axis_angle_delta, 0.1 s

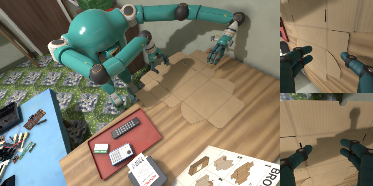R 406 203 886, 23 25 -94, -6 97 24, 60, tips 0 -39 146, 12 38 147, -12 38 147. L 601 438 898, 11 -65 -75, 9 76 -64, 61, tips 0 40 146, 12 -38 146, -12 -38 147. Base. Camera 883 -214 1523, -53 25 -81, 60 78 -16

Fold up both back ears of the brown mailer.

right position: 0.0 0.0 0.0; rotation: 0.50 0.78 0.38 0.1; gripper: 6.0; thumb: 0.0 0.0 0.0; index: 0.0 0.0 0.0; middle: 0.0 0.0 0.0
left position: 0.0 0.0 -0.1; gripper: 6.1; thumb: 0.0 0.0 0.0; index: 0.0 0.0 0.0; middle: 0.0 0.0 0.0
base: 0.0 0.0 0.0
